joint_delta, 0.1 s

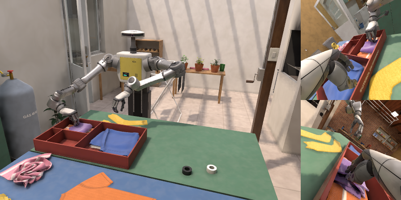R joints 48 33 -24 57 103 -82 -79, 714 -203 866, 0 37 -93, 1 93 37, 0, tips 17 41 135, 27 55 136, 9 55 137, -12 52 132. L joints 80 62 -96 123 34 -44 75, 624 108 988, 9 -5 -100, -85 52 -10, 34, tips 14 -26 134, 25 -76 135, 7 -76 135, -12 -77 132. Torso joints 753. Base. Camera 1932 759 1595, -90 -28 -34, -30 95 2

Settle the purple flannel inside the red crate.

R486508500528493519522500t505537482i492478490m497487494r500500500 L500500500500500500500501t500500500i500500500m500501500r500501500 B500500500
